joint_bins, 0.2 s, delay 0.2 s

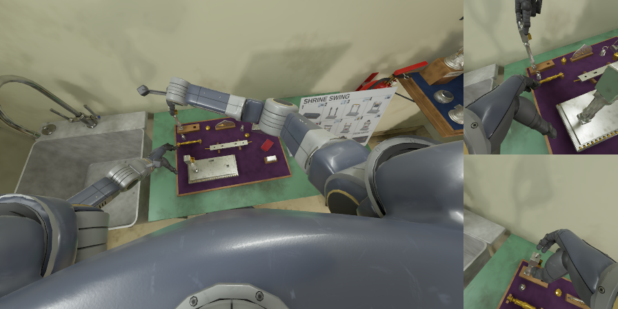R joints -11 60 -68 58 26 -58 75, 574 182 205, -1 34 -94, 100 3 0, 41, tips 15 19 125, 24 75 126, 7 75 126, -10 40 66, -21 39 60. L joints 93 62 -136 107 27 -20 60, 374 207 96, 0 -42 -91, -100 -1 0, 96, tips 15 12 123, 21 -106 124, 4 -106 125, -13 -107 122, -28 -104 102. Torso joints 735. Base. Head -9 67. Camera 91 -6 751, 38 -6 -92, -15 -99 0

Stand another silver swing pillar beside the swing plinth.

125 128 129 123 129 128 129 110 128 128 128 128 128 128 128 128 128 128 128 128 128 128 128 128 128 128 128 128 128 128 255 128 128 128 128 128 128 128 128 128 128 128 128 128 128 128 128 128 128 128 128 128
